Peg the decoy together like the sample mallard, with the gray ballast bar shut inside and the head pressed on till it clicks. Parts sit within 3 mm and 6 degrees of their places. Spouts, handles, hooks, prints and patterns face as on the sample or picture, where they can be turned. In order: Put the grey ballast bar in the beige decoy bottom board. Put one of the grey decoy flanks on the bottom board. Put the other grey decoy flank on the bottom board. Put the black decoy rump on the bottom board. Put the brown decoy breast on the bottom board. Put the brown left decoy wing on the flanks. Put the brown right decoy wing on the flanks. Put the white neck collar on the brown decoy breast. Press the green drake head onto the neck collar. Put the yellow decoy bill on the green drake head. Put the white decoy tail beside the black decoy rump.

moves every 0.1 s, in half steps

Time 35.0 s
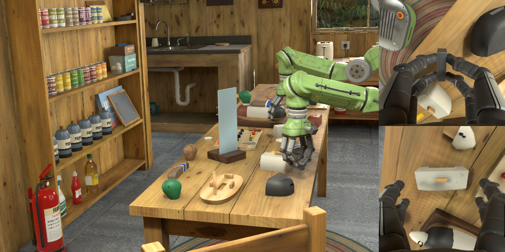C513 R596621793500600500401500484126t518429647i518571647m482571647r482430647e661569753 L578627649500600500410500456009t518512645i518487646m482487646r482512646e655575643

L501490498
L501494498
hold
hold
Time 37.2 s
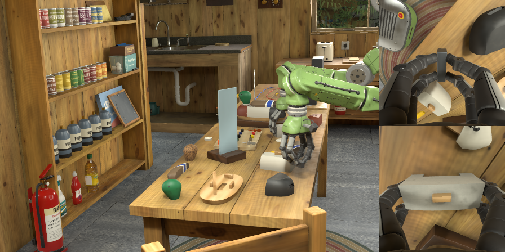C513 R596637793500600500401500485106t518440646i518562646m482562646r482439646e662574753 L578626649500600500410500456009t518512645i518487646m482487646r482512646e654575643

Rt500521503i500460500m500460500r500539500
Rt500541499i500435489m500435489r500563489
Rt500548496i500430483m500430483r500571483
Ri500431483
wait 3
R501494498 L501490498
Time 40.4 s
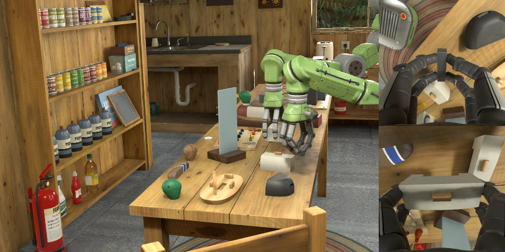C513 R568616707500600500463500407102t518441648i518559647m482559647r482441647e642562729 L578616648500600500410500456009t518512645i518487646m482487646r482512646e653572643

hold
R501500503
hold
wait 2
B501502500
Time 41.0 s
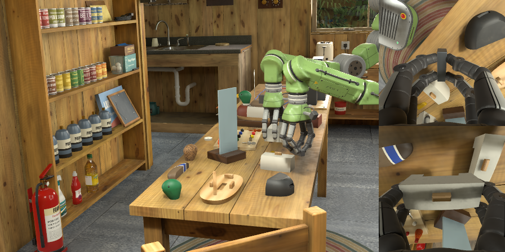C513 R568616708500600500463500407102t518441648i518559647m482559647r482441647e642562729 L578616648500600500410500456009t518512645i518487646m482487646r482512646e653572643

B506509500
B512519500
B519529500
B524538500
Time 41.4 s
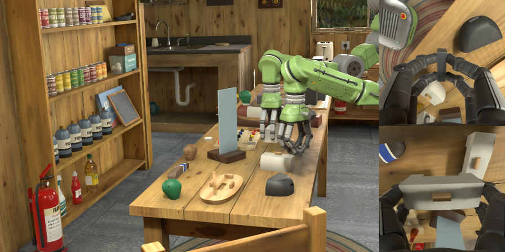C513 R565616702500600499463499407102t518441648i518559647m482559647r482441647e638562722 L574615643500600500410500456009t518512645i518487646m482487646r482512646e648572636

B529546500
B532552500
B534555500
B535556500
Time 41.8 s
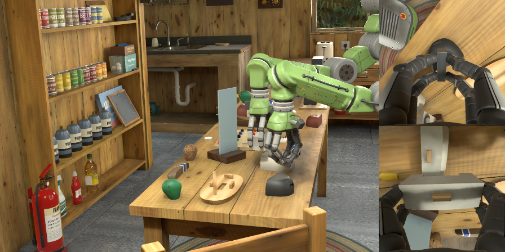C513 R551616679500600500463500407102t518441648i518559647m482559647r482441647e625562700 L561616620500600500410500456009t518512645i518487646m482487646r482512646e636572615

B536556500
Lt500464475m500550457r500450456 B535555500
B532551500
B528545500
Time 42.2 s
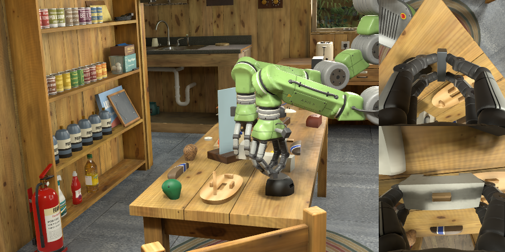C513 R537616655500600500463500407102t518441648i518559647m482559647r482441647e611562677 L546616596500600500410500456009t518512645i518487646m482487646r482512646e622572592

B524538500
B519530500
B512520500
B506509500
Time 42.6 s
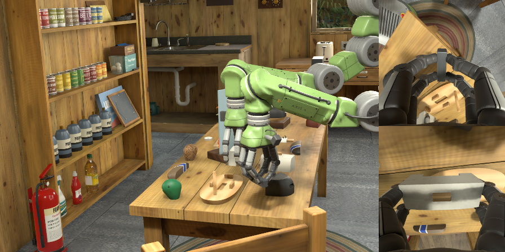C513 R529616641500600501463501407102t518441648i518559647m482559647r482441647e603563663 L538616582500600501410500456009t518512645i518487646m482487646r482512646e614572578

R506496506
hold
L502496504
hold
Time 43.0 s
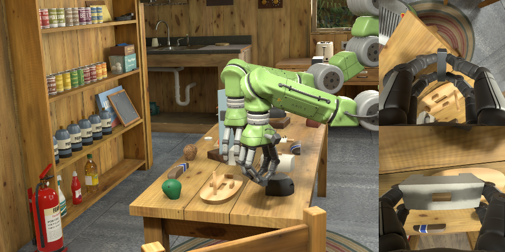C513 R529616642500600500463500407102t518441648i518559647m482559647r482441647e603563663 L539616583500600500410500456009t518512645i518487646m482487646r482512646e614572578

hold
hold
hold
hold
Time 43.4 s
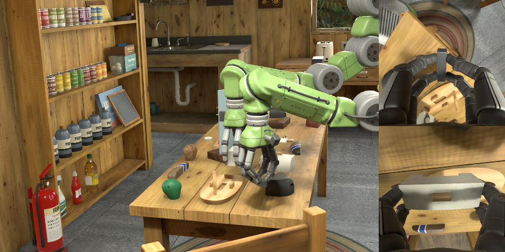C513 R529616641500600500463500407102t518441648i518559647m482559647r482441647e603562663 L538616582500600500410500456009t518512645i518487646m482487646r482512646e613572578

hold
R503496509500502500500 L503492509500502500500
R498496521500504500500t500545495 L503488521500508500500
R492496548500510500500 L501486549500520500500
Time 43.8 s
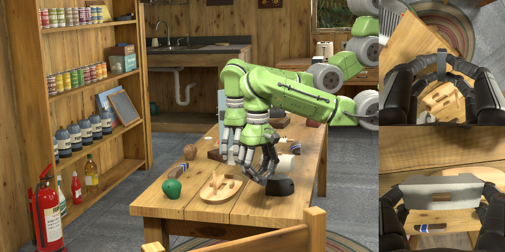C513 R529616643500600500462500407102t518441648i518559647m482559647r482441647e603562664 L538615584500600500409500458009t518512645i518487646m482487646r482512646e613571578

R489498574500518500500 L499484577500530500500
R486498599500524500500 L489488599500540500500
R487498609500526500500 L478494608500546500500
R488498593500522500500 L465504609500550500500
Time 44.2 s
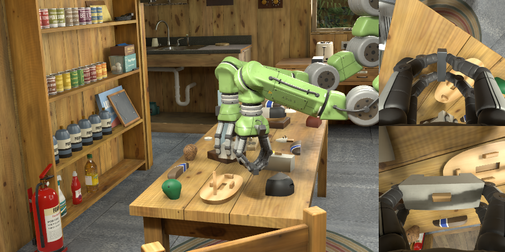C513 R525616662500600500448500415102t518441647i518559647m482559647r482441647e602563670 L536613603501600500401500484009t518512645i518487646m482487646r482512646e608569585

R491498567500516500500 L452512603502550501500
R495498535502508501500 L440534592502548501500
R499496512 L431552581501546503500
L436556563502538504500
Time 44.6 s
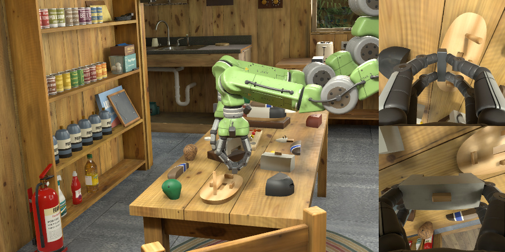C513 R524616672500600500442500419102t518441647i518559647m482559647r482441647e601563673 L524621624501600499402501520009t518512645i518487645m482487646r482512646e595562595

L448546545503528502500
L470528523503516502500
L487510508502508504500
hold
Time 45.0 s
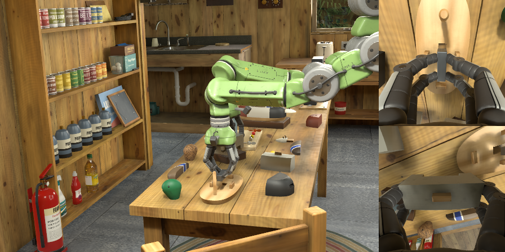C513 R524616672500600500442500419102t518441647i518559647m482559647r482441647e601563673 L516628630501600500406501534009t518512645i518487645m482487646r482512646e587556600

hold
hold
hold
hold
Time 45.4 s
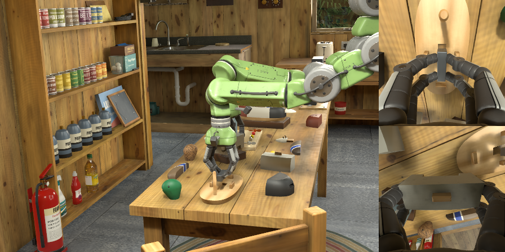C513 R524616672500600500442500419102t518441647i518559647m482559647r482441647e601563673 L516628630500600500406500534009t518512645i518487645m482487646r482512646e587556600

hold
hold
R502496497
hold
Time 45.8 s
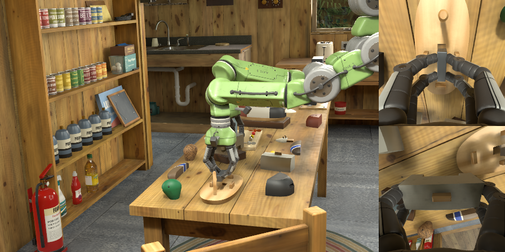C513 R524616672500600500442500419102t518441647i518559647m482559647r482441647e601563673 L516628630500600500406500534009t518512645i518487645m482487646r482512646e587556600

hold
hold
L502498497499500497500
L502502497498500496500
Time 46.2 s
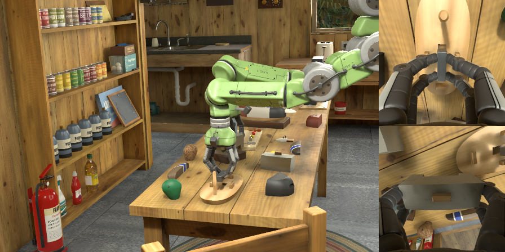C513 R524616671500600500442500419102t518441647i518559647m482559647r482441647e601563673 L516628630501600500406501534009t518512645i518487645m482487646r482512646e586556600

L499510497494500491500
L498516499492500487500
L501514498490500486500
R503498499 L507506497494500491500
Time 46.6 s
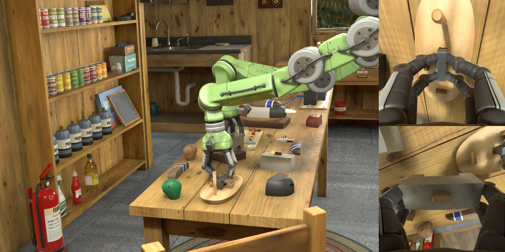C513 R524616671500600500442500419102t518441647i518559647m482559647r482441647e601563673 L516632630510599493406512533009t518512645i518487645m482487646r482512646e577543604

hold
L507494497500500500500
hold
hold
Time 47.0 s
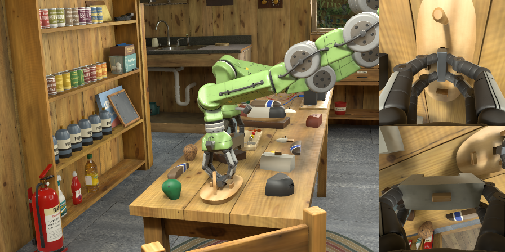C513 R524616671500600500442500419102t518441647i518559647m482559647r482441647e601563673 L516632630511599493406512533009t518512645i518487645m482487646r482512646e575539606

hold
hold
L501496498502500504500
L504496498502500508500e534560485
